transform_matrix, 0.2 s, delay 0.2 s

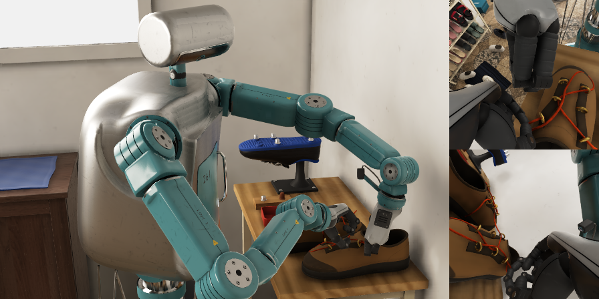R 480 29 123, 54 20 -82, 29 87 40, 4, tips 18 33 106, 18 61 108, 6 43 74. L 524 76 83, -10 55 -83, 19 83 53, 0, tips 18 -39 107, 19 -51 109, 7 -45 63. Base. Camera 469 -1337 817, -20 92 -32, 98 21 -2
right matrix: -0.789 0.286 0.543 0.480 0.452 0.870 0.197 0.029 -0.416 0.401 -0.816 0.123; gripper: 0.004; thumb: 0.018 0.033 0.106; index: 0.018 0.061 0.108; middle: 0.006 0.043 0.074
left matrix: -0.976 0.190 -0.102 0.524 0.103 0.827 0.553 0.076 0.190 0.529 -0.827 0.083; gripper: 0.000; thumb: 0.018 -0.039 0.107; index: 0.019 -0.051 0.109; middle: 0.007 -0.045 0.063
base: 0.000 0.000 0.000

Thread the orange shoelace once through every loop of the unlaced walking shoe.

right matrix: -0.789 0.286 0.543 0.480 0.452 0.870 0.197 0.029 -0.417 0.401 -0.816 0.123; middle: 0.006 0.044 0.074
left matrix: -0.985 0.162 -0.057 0.515 0.105 0.834 0.542 0.079 0.135 0.528 -0.838 0.082; thumb: 0.019 -0.046 0.103; index: 0.020 -0.044 0.104
